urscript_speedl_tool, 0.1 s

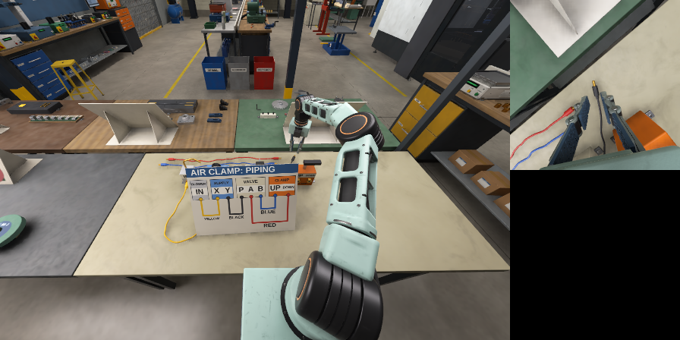R 225 638 718, 4 99 9, 92 0 -40, 28. Base. Head 0 49. Camera 729, 0 75 66, 100 0 0

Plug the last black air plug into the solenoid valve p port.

speedl(in_tool([-0.014, 0.006, 0.157, -0.02, -0.02, 0.07]), a=5)
rq_move(203)
set_base([0.000, 0.000, 0.00])
set_head([0.00, 0.00])
